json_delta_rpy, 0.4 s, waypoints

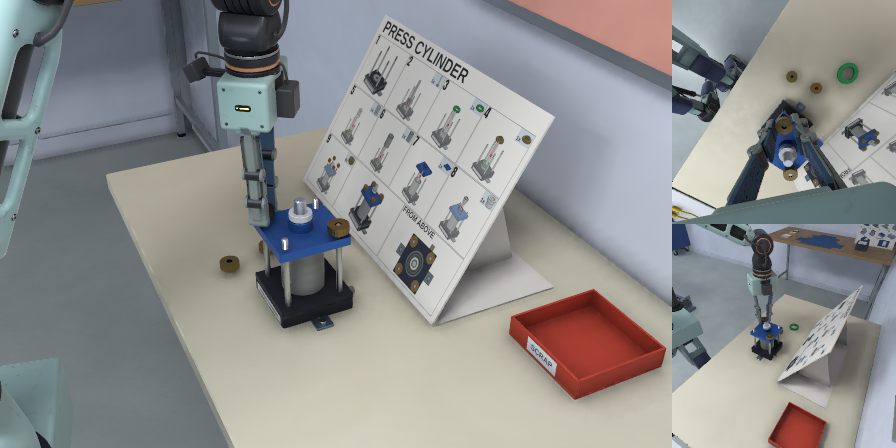R 350 329 940, 0 0 -100, 40 91 0, 26. Base. Camera 256 -566 1474, 17 83 -54, 98 -21 -1

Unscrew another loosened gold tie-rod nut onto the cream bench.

{"arm": {"position": {"x": 0.0, "y": 0.0, "z": 4.0}, "rotation": {"roll": 0.0, "pitch": 0.3, "yaw": 36.4}, "grip": 0.00}, "base": {"forward": 0.0, "left": 0.2, "turn_left": 0.0}}
